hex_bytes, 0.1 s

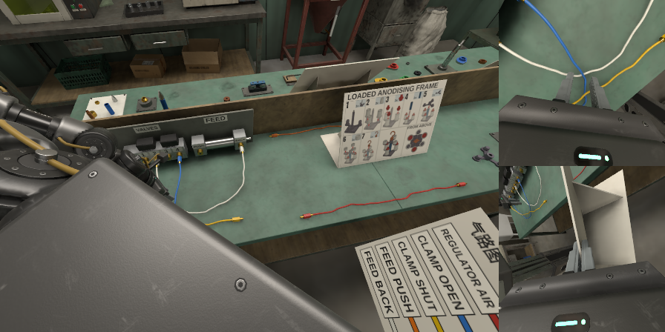R 467 419 -41, -48 79 38, 86 50 7, 3. L -277 642 332, 17 97 16, 66 0 -75, 31. Base. Head 33 55. Camera 739, 0 82 57, 100 0 0

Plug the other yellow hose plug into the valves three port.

800800800800800800FFF8E090184B7C6803918B79800800800800800
